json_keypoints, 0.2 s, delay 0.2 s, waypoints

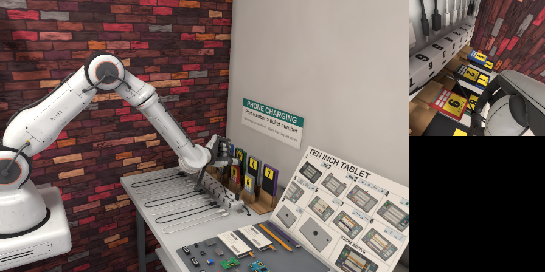R 860 70 147, 96 -13 -25, 13 99 1, 0, tips 26 55 155, 27 78 157, 9 65 89, -15 61 79, -31 60 72. Base. Camera 134 -944 662, 46 83 -32, 88 -48 3
{"arm": {"points": [745.3, 85.4, 177.2, 859.0, 60.1, 146.9, 861.7, 79.9, 147.0], "thumb": [25.7, 55.2, 154.7], "index": [26.7, 78.3, 156.7], "middle": [9.4, 64.5, 88.8], "ring": [-14.6, 61.4, 79.2], "little": [-31.3, 59.5, 72.1]}, "base": [0.0, 0.0, 0.000]}

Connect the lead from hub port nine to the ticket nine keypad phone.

{"arm": {"points": [744.4, 83.6, 177.6, 858.1, 58.3, 146.9, 860.7, 78.1, 147.0], "thumb": [26.7, 62.2, 151.7], "index": [27.6, 71.3, 153.7], "middle": [9.4, 64.6, 88.8], "ring": [-14.2, 61.0, 80.7], "little": [-30.7, 60.1, 71.6]}, "base": [0.2, -0.3, 0.000]}
